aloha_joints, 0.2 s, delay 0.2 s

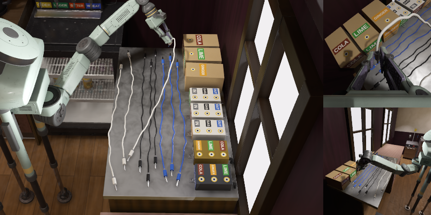R joints -70 104 62 37 70 95 65, 764 442 189, 57 -31 -76, -62 -77 -16, 14. Torso joints 608. Base. Camera 693 -1164 1433, 2 67 -74, 100 0 3
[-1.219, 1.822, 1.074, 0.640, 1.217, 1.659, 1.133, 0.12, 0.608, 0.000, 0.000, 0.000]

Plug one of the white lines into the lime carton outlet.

[-1.200, 1.737, 0.995, 0.629, 1.156, 1.475, 1.017, 0.00, 0.608, 0.000, 0.000, 0.000]
